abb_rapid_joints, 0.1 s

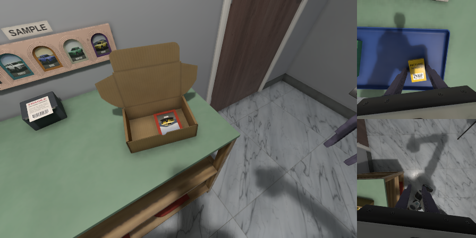R joints 73 86 -54 129 -79 106 -66, 307 -368 967, 0 -2 -100, -94 -34 1, 36. L joints 82 123 -106 107 87 -67 27, 157 609 778, 0 0 -100, 69 -72 0, 65. Torso joints 317. Base. Head -2 50. Camera 147 -3 1282, 64 -2 -77, -4 -100 0
T_ROB_R: MoveAbsJ [72.8,86.4,-53.7,129.3,-79.2,106.3,-66.1], vmax, fine, tool0;
T_ROB_R: g_MoveTo 35.9;
T_ROB_L: MoveAbsJ [82.1,122.9,-106.5,106.5,87.4,-66.6,27.4], vmax, fine, tool0;
T_ROB_L: g_MoveTo 65.3;
Set_torso [317.1];
Set_base [0.0,0.0,0.0];
Set_head [-2.1,50.1];

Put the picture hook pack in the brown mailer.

T_ROB_L: g_MoveTo 63.8;
Set_base [-0.2,0.0,0.0];
